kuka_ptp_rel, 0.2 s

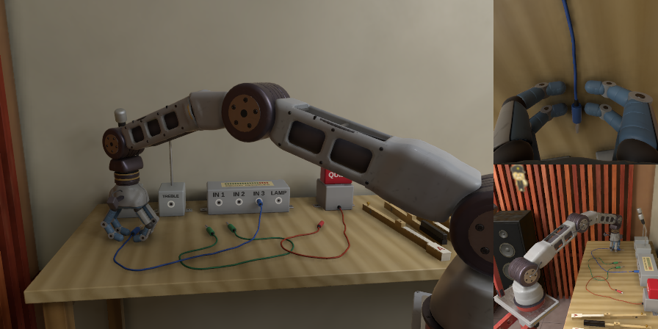R joints 5 65 45 0 71 -23, 1074 -72 -2, -1 0 -100, 95 30 -1, 25, tips 18 -20 131, 18 21 131, -18 21 131, -18 -21 131. Torso joints 314. Base. Camera 422 625 396, 41 -88 -22, -91 -42 0

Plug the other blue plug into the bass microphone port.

PTP_REL {A1 0.01, A2 0.10, A3 0.04, A4 0.00, A5 -0.13, A6 -0.01}
GRIP(20.6)
SET_thumb({thumb_x 0.0, thumb_y 3.9, thumb_z -0.2})
SET_index({index_x 0.0, index_y -4.1, index_z -0.2})
SET_middle({middle_x 0.0, middle_y -3.2, middle_z -0.1})
SET_ring({ring_x 0.0, ring_y 3.3, ring_z -0.2})
